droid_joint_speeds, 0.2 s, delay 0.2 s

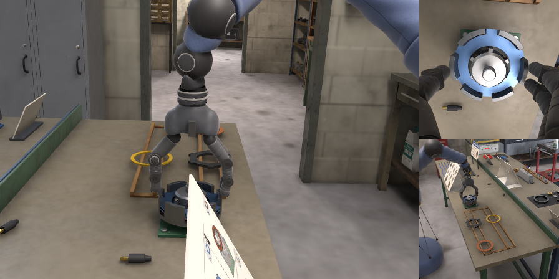R joints -38 137 36 125 -60 22 -21, 620 -320 95, -1 0 -100, -100 -2 1, 124, tips 0 -74 177, 15 72 178, -15 72 178. Torso joints 576. Base. Camera 611 562 489, -3 -95 -32, -100 2 4

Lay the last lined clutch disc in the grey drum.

[0.10, -0.03, -0.03, -0.01, -0.05, 0.08, -0.07, 0.17, 0.000, 0.000, 0.000, 0.000, 0.000, 0.000, 0.000, 0.008, 0.000, 0.000, 0.000, 0.000, 0.00]
